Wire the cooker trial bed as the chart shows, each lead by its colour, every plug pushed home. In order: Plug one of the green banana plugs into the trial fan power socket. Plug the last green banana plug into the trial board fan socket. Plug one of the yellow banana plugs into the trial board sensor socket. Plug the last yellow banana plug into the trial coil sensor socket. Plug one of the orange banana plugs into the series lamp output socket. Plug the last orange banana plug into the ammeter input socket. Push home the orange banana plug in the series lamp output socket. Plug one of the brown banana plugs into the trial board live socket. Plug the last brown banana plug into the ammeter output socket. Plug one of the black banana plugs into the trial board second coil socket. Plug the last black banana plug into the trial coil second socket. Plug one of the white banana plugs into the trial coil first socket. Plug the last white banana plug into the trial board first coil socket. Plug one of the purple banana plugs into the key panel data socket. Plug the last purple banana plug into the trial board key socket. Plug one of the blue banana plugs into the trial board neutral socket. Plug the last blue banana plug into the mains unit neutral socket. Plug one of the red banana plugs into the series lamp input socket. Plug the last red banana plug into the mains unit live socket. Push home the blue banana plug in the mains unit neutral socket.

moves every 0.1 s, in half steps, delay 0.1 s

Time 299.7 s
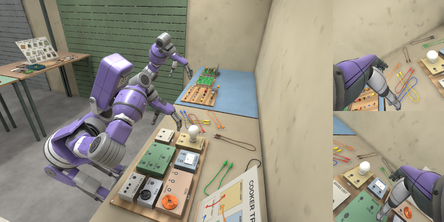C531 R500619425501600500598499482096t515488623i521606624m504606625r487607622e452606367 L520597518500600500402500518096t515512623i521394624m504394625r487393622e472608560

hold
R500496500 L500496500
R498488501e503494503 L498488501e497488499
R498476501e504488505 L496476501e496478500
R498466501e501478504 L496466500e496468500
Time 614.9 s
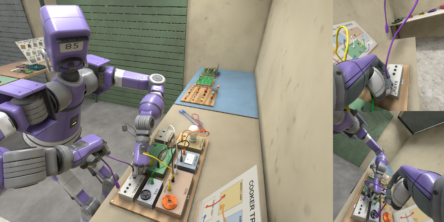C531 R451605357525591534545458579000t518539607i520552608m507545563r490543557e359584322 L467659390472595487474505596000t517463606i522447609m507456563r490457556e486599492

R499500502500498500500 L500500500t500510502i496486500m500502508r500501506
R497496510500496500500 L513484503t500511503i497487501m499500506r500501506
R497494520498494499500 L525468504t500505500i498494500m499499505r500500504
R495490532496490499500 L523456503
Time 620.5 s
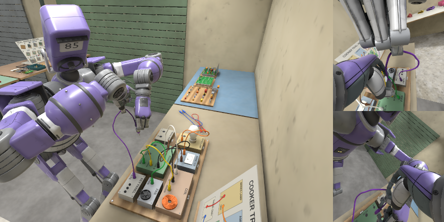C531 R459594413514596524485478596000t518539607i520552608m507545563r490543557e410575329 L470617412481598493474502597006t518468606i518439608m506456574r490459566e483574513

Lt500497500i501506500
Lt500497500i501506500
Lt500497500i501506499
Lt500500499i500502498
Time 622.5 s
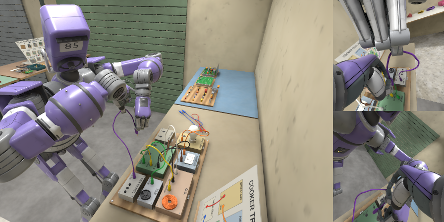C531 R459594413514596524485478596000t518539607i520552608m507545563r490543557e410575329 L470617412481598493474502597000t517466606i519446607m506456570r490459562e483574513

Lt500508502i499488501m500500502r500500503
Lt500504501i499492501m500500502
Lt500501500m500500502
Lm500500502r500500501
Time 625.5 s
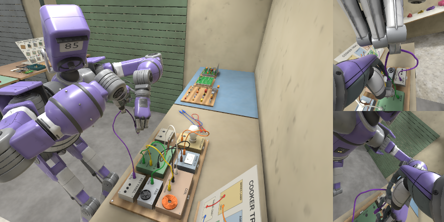C531 R459594413514596524485478596000t518539607i520552608m507545563r490543557e410575329 L469618412481598493474502597006t517468607i518438608m506456574r490459566e483575513

Lt500497500i500505500
Lt500497500i500505500
Lt500497500i500505500
Lt500500498i500502498
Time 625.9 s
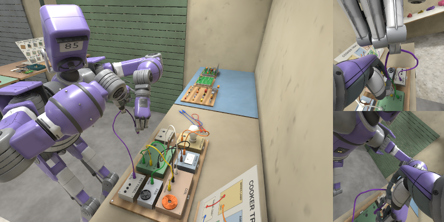C531 R459594413514596524485478596000t518539607i520552608m507545563r490543557e410575329 L469618412481598493474502597001t517466607i518444609m506456574r490459566e483575513

Lt501496497i501505496m500500498r500500498
Lt501492495i502508494m500500497r500500497
Lt501490495i502509495m500500497
Lt501489494i502510494m500500497r500500497
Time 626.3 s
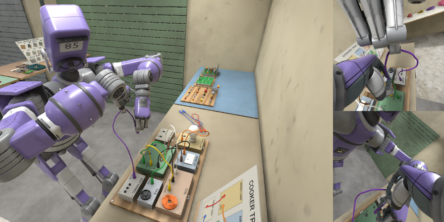C531 R459594413514596524485478596000t518539607i520552608m507545563r490543557e410575329 L469618412481598493474502597001t518466607i519444608m506456572r490459564e483575513

Lm500500497r500500497
Lm500500497
Lm500500497r500500497
hold
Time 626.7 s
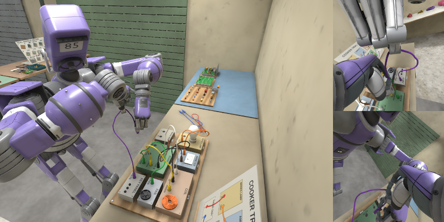C531 R459594413514596524485478596000t518539607i520552608m507545563r490543557e410575329 L469618412481598493474502597001t518466607i519444608m506456568r490459560e483575513

Lm500500497r500499497
Lt501491496i502509495
Lt500497498i500503498m500500499r500500501
Lt500501500i500499500m500500502
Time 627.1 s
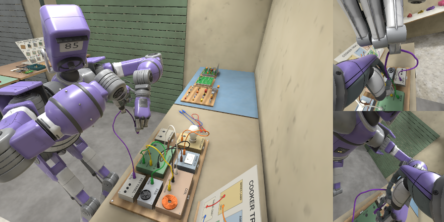C531 R459594413514596524485478596000t518539607i520552608m507545563r490543557e410575329 L469618412481598493474502597001t518466607i519444609m506456565r490459557e483575513

hold
Lt500503500i500498500
Lt500505500i499493500m500500502r500501502
Lt499508500i498490499m500500505r500501504
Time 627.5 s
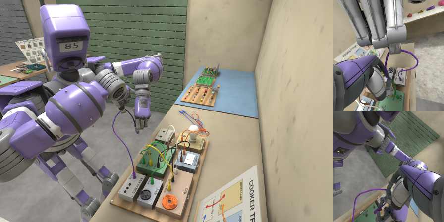C531 R459594413514596524485478596000t518539607i520552608m507545563r490543557e410575329 L469618412481598493474502597003t518467607i519443608m506456567r490459559e483575513

Lt500505500m500500505r500500505
Lt500502500m500500505r500500504
Lt500499500r500500503
hold
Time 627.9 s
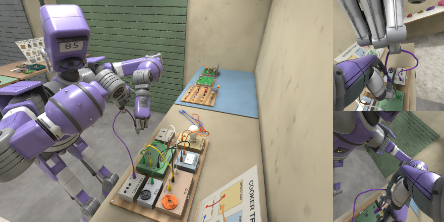C531 R459594413514596524485478596000t518539607i520552608m507545563r490543557e410575329 L469618412481598493474502597014t517474607i517433608m506456573r490460565e483575513

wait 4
Lt500495500i500505500
L498500499
Li500505500
Li500505500
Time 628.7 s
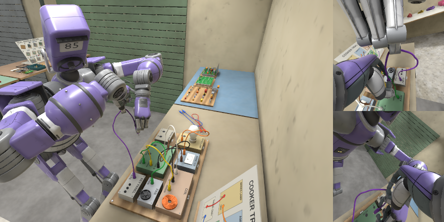C531 R459594413514596524485478596000t518539607i520552608m507545563r490543557e410575329 L469618412481598493474502597009t517470607i518436608m506456574r490460566e483575513

Lt500499500i500505500
Lt500498500i500505500
Lt501497500i501505500
Lt501497500i501505500
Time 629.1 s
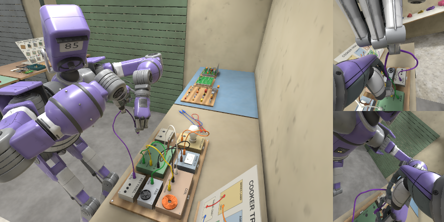C531 R459594413514596524485478596000t518539607i520552608m507545563r490543557e410575329 L469618412481598493474502597003t517467607i518443608m506456574r490460566e483575513

Lt500497500i501505500
Lt500499498i500502498
Lt500495496i501505496m500500498r500499498
Lt501491494i502508493m500500497r500500497
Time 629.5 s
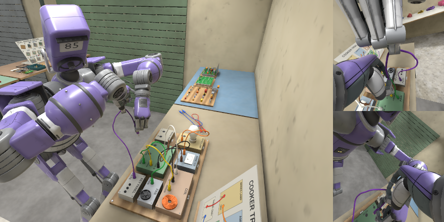C531 R459594413514596524485478596000t518539607i520552608m507545563r490543557e410575329 L469618412481598493474502597001t518467608i519445609m506456574r490460566e483575513

Lt501490495i502509494m500500497
Lt501489495i501511494m500500497r500500497
Lm500500497r500500497
Lm500500497
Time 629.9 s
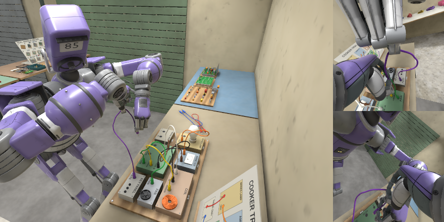C531 R459594413514596524485478596000t518539607i520552608m507545563r490543557e410575329 L469618412481598493474502597001t518466607i519444608m507456570r490460563e483575513

Lm500500497r500500497
hold
Lm500500497r500499497
hold
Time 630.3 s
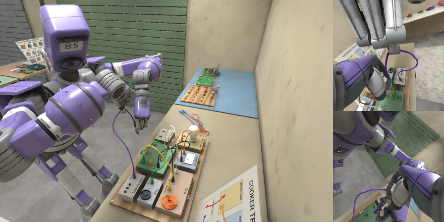C531 R459594413514596524485478596000t518539607i520552608m507545563r490543557e410575329 L469618412481598493474502597001t518466607i519444609m507456567r490460559e483575513

hold
Lm500499498r500499499
Lt500494497i501506497m500500499
Lt500499500i500501500m500500501r500500501
Lt500501500i500499500r500501501
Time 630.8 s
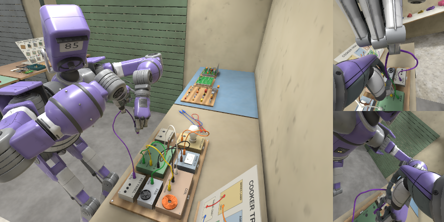C531 R459594413514596524485478596000t518539607i520552608m507545563r490543557e410575329 L469618412481598493474502597001t517466607i518444609m507456564r490458557e483575513

Lt500502500i500498500
Lt500503500i500497500
Lt500506500i499492499m500501503r500501503
Lt500507500i499490499m500500506r500501505
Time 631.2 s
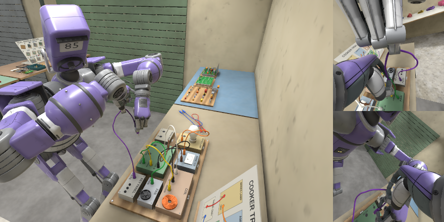C531 R459594413514596524485478596000t518539607i520552608m507545563r490543557e410575329 L469618412481598493474502597005t517469607i518442609m507456565r490459558e483575513

Lt500504499m500500506r500501506
Lm500500505r500500505
Lm500500503
Lm500500502
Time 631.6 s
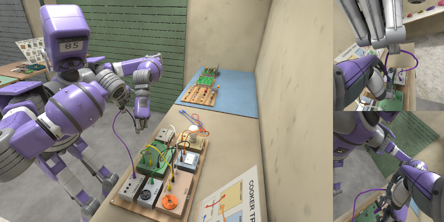C531 R459594413514596524485478596000t518539607i520552608m507545563r490543557e410575329 L469618412481598493474502597014t517474606i517433608m507457572r490460564e483575513

Lr500500501
Lm500500501
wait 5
Lt500495500i500505500
L500502500
Li501505500e500490500
Li501505500
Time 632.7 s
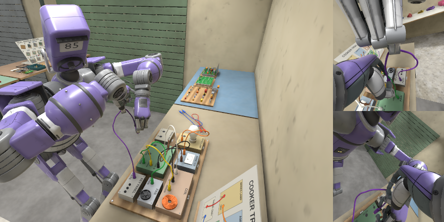C531 R459594413514596524485478596000t518539607i520552608m507545563r490543557e410575329 L469618412481598493474502597009t517470606i518436608m507457574r490460566e483575513

Lt500499500i501505500
Lt500498500i500505500
Lt500497500i500505500
Lt500496500i500505500
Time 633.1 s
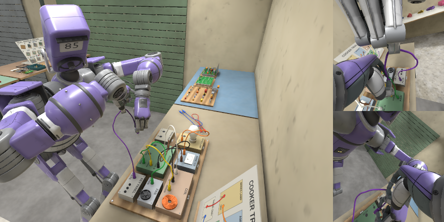C531 R459594413514596524485478596000t518539607i520552608m507545563r490543557e410575329 L469618412481598494474501597003t517467606i518443608m507457574r490460566e482574513

Li501505499
Lt500499499i500503498
Lt501495497i502506496m500500498r500499498
Lt501491495i502509494m500500497r500500497
